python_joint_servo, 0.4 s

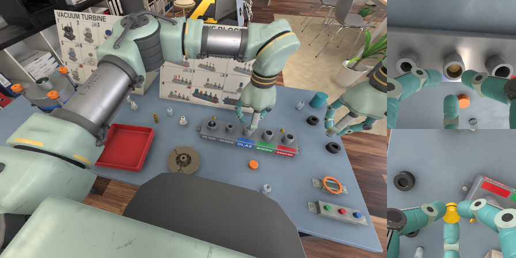R joints 100 56 -87 109 -123 122 109, 458 -299 134, 0 0 -100, 13 99 0, 14, tips 0 -15 146, 13 8 146, -13 8 146. L joints 98 4 -92 87 -112 103 -5, 464 -79 94, -4 -7 -100, 56 -82 3, 26, tips 0 21 145, 18 -11 146, -18 -11 146. Torso joints 299. Base. Head 14 52. Camera 99 15 487, 59 15 -79, 25 -97 0
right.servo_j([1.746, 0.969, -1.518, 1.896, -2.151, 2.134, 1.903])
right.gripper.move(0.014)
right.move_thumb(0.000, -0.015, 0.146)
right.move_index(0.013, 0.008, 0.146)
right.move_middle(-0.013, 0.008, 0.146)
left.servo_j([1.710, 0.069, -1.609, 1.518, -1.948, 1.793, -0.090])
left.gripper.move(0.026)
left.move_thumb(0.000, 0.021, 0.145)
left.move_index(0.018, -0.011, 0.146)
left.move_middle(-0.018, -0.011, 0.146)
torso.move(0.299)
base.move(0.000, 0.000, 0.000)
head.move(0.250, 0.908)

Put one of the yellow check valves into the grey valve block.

right.servo_j([1.698, 0.807, -1.503, 1.917, -2.140, 2.082, 1.878])
right.gripper.move(0.000)
right.move_thumb(0.000, -0.005, 0.141)
right.move_index(0.001, 0.002, 0.140)
right.move_middle(-0.001, 0.000, 0.139)
left.servo_j([1.787, 0.378, -1.522, 1.944, -1.927, 1.883, 0.271])
left.gripper.move(0.031)
left.move_thumb(0.000, 0.022, 0.146)
left.move_index(0.020, -0.011, 0.147)
left.move_middle(-0.020, -0.011, 0.146)
